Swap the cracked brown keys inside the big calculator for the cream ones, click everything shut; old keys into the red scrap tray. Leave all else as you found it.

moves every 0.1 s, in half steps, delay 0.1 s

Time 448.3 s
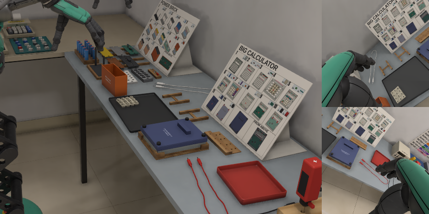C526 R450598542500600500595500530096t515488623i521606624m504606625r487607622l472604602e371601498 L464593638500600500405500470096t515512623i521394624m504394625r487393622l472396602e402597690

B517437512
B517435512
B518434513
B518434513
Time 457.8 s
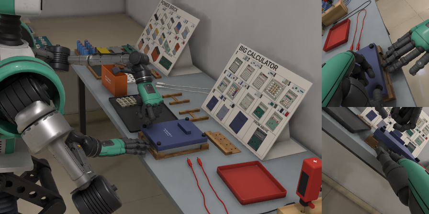C526 R480712577536591522578458546030t555604574i527644597m504654601r482645597l460621588e472672475 L495685603491599494445500583012t518472606i517434607m506456574r490460566l478461560e412652654

L511506507
L513508506
hold
hold
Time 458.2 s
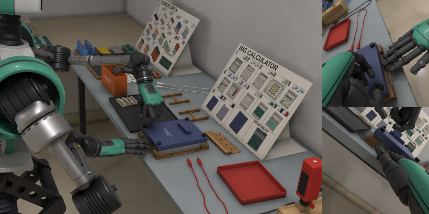C526 R480712577536591522578458546030t555604574i527644597m504654601r482645597l460621588e472672475 L496685603491599494445500583012t518472606i517434607m506456574r490460566l478461560e412652654

hold
Rm502500500 L509514505
L509524505
L508530503
Rm503500500 L506530503
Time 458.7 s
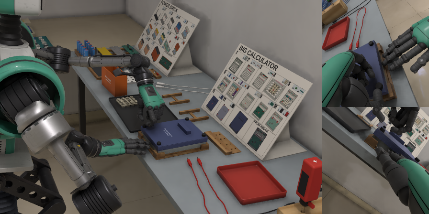C526 R480712577536591522578458546030t555604574i527644597m504654602r482645597l460621588e472672475 L497688603491599494445500583012t518472606i517434607m506456574r490460566l478461560e412652654

L506526503
L507518505
L507512505
Li500500501
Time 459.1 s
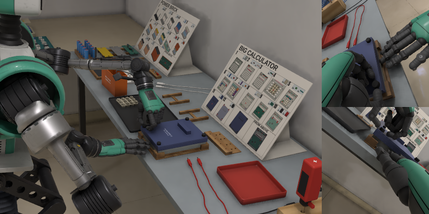C526 R480712577536591522578458546030t555604574i527644597m504654602r482645597l460621588e472672475 L497691603492599494445500583012t518472606i518434607m506456574r490460566l478461560e412654653

hold
Lt499500501
L507510505
L505506505e499492506
Rm502500501 L505502505i499500501
hold
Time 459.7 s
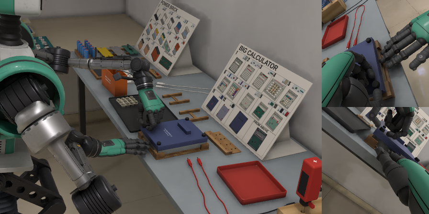C526 R480712577536591522578458546030t555604574i527644597m504654602r482645597l460621588e472672475 L497691603492599494445500583012t517472606i518434608m506456574r490460566l478461560e412653653

L506502503
R529510508m502500499
Rm502499501
Rm502500499 Lt500497500i500503500
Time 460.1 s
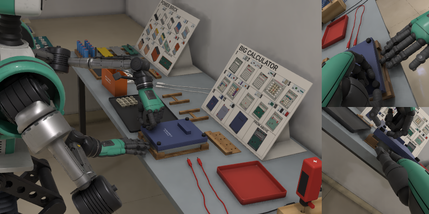C526 R480712577536591522578458546030t555604574i527644597m504654602r482645597l460621588e472672475 L497690603491599494445500583012t517472607i517434608m506456574r490460566l478461560e412653654

Rm502500499 Lt501495500i501506500
hold
Rm502500500 Li501506499
Rm502499501 Li501506500
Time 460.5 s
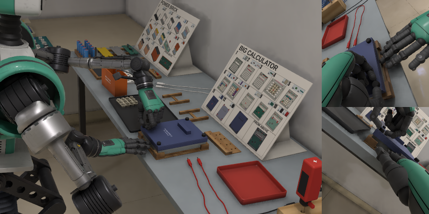C526 R480712577536591522578458546029t555604574i527644597m504653602r482645597l460621588e472672475 L497690603491599494445500583005t518468607i518439608m506457574r490460566l478461560e412653654

Lt500503500i501505500
Rm502499502 Lt500501499i500502499
Rm502500501 Lt500496497i500504496m500500498r500500498l501500498
Rm502499501 Lt500491496i501508495m500500497r500500497l501500497
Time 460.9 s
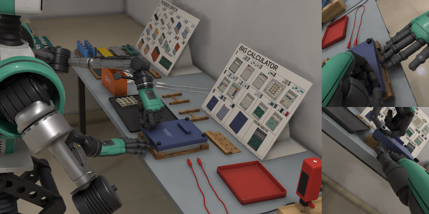C526 R480711577536590522578457546029t555604574i527644597m505652603r482645597l460621588e472672475 L497690603491599494445500583004t518469606i519442608m506457574r490460566l478461560e412653654

R527514508488500518500m502501500 L505502505t501491496i502508495m500500497r500500497
L507500505t501491496i502510495m500500497r500500497l501500497
Rm502501499 L507498505t501491496i502511494m500500497r500500497
Rm502502497 L506496503m500500497r500500497l500500498
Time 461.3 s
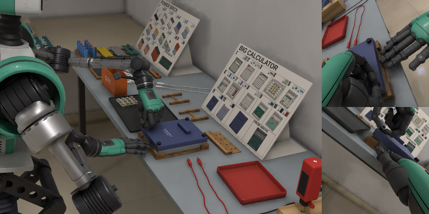C526 R480712577536591522578458545029t555604574i527644597m505653603r482645597l460621588e472672475 L497690603491599494445500583002t518466606i519442608m506456570r490460562l479461556e412652654

Rm501500500 Lm500500497r500500497l500500498
Rm501502498
Lm500500497r500499497l500499498
Rm501502497
Lt501493496i502508495
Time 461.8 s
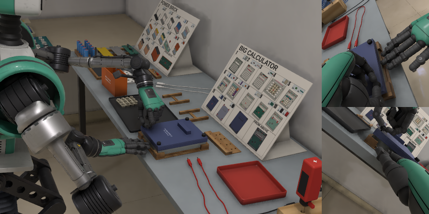C526 R480712577536591522579458546029t555604574i527644597m505653602r482645597l460621588e472672475 L497689603491599494445500583002t518466606i518443609m506456566r491459558l479460553e412652654

Lt500498499i500503499m500500501r500501501l500501500
Lt500501500i500499500m500500502l500501501
R527512506m501502496 Lt500502500
Rm501502496 Lt500503500i500498500
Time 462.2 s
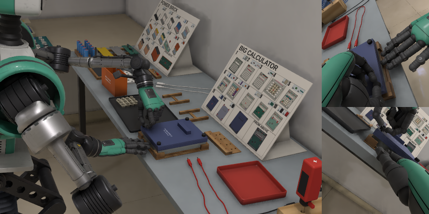C526 R480712577536591522578458546029t555604574i527644597m505653603r482645597l460621588e472672475 L497689603491599494445500583003t518467606i518442609m506456566r491460558l478461553e412652654

Rm501502496 Lt500503500i500497500
Rm501503495 Lt500505500i499493500m500500501r500500501l501500501
Rm501503494 Lt499504500i499493499m500500504r500500503l500500502
Rm501504492 Lt499502500m500500505r500500503
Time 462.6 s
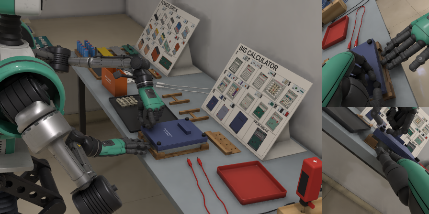C526 R480712577536591522578458546029t555604574i527644597m505653603r482645597l460621587e472672475 L497689603491599494445500583010t518472606i518437609m506456567r491460559l479461554e412652654

Rm500505491 Lm500500505l500500502
Rm501505491 L506502503r500500502
Rm500502494 L512490498m500500502l500500502
Rm500503494 L516478488498504502500r500500502
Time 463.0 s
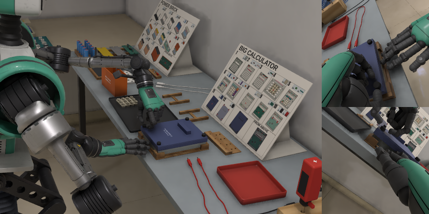C526 R480712577536591521579458546030t555604574i527644597m505654598r482645597l460621587e472672475 L497689603491599494445500583013t517473606i517433608m506457573r491460562l479461556e412652654

Rm500504495 L527478464497508505500m500500501r499500502l500500502
Rm500505497 L536484438497512506500
L543492417495514509500r500500502l501500502
Rm500504498l500503496 L546500409495516511500
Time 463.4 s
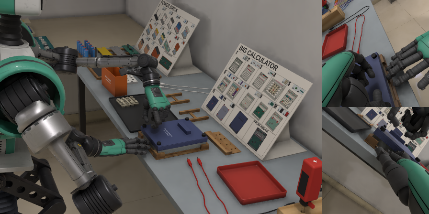C526 R480712577535591521579459546029t555604574i527644597m504653598r482645597l460622587e472672475 L502684593488599493451500587013t517473606i517433608m506457574r490460565l478461558e420651650

Rm500504498 L541510418495514509500
Rm500504498 L535518434497512506500
Rm500504498l500501498 L523528462
Rm500503498 L514534484498504500500
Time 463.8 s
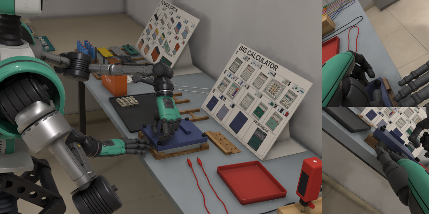C526 R480712577536591522578458546030t555604574i527644597m505654600r482645597l460622586e472672475 L508685576481598492460499591013t517473606i517433608m506457574r490460566l479461560e434651636

L508532499
Rm500502498 L508524503
L506514503
hold
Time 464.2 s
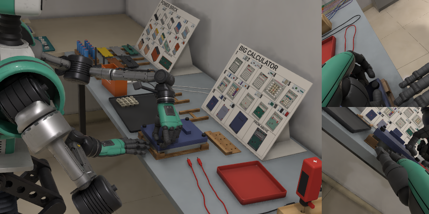C526 R480712577536591522578458546030t555604574i527644597m504654601r482645597l461621588e472672475 L509690575481598492460500592013t517473606i517433608m506457574r490460566l479461560e435652633

Rm500502498
hold
Lt500497500i500503500
Rm500502498 Lt500495500i500505500
hold
Rm500502499 Li501505500
